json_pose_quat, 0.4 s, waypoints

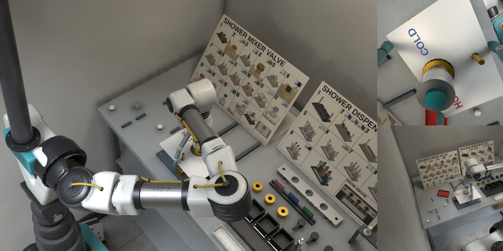R 489 -191 81, 3 -1 -100, -45 89 -2, 175, tips 0 -98 198, 85 49 198, -87 50 198. Camera -202 -833 1417, 43 44 -79, 75 -66 4
{"arm": {"position": [0.489, -0.191, 0.081], "rotation": [0.016, -0.233, 0.972, -0.007], "gripper": 0.175, "thumb": [0.000, -0.098, 0.198], "index": [0.085, 0.049, 0.198], "middle": [-0.087, 0.050, 0.198]}}

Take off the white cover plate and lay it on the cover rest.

{"arm": {"position": [0.489, -0.191, 0.082], "gripper": 0.163, "thumb": [0.000, -0.089, 0.200], "index": [0.076, 0.044, 0.200], "middle": [-0.079, 0.046, 0.200]}}
